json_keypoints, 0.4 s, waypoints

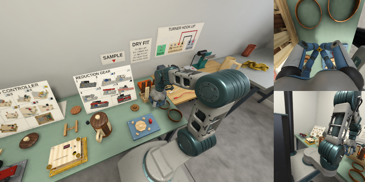R 382 -161 103, 0 0 -100, -66 75 0, 14, tips 0 -16 157, 17 0 157, 0 17 157, -17 0 157. Base. Camera 15 133 699, 65 -26 -71, -37 -93 0
{"arm": {"points": [381.4, -160.6, 222.8, 393.3, -173.5, 102.8, 370.5, -147.6, 102.7], "thumb": [0.0, -16.3, 157.0], "index": [16.9, 0.0, 156.8], "middle": [0.0, 17.1, 157.3], "ring": [-16.6, 0.0, 157.1]}, "base": [0.0, 0.0, 0.000]}

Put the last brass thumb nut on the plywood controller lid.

{"arm": {"points": [431.9, -35.2, 292.1, 440.3, -40.6, 172.0, 423.2, -29.7, 172.1], "thumb": [0.0, -9.3, 153.7], "index": [5.0, 0.0, 151.5], "middle": [0.0, 5.0, 151.8], "ring": [-5.5, 0.0, 151.8]}, "base": [0.2, 0.0, 0.000]}
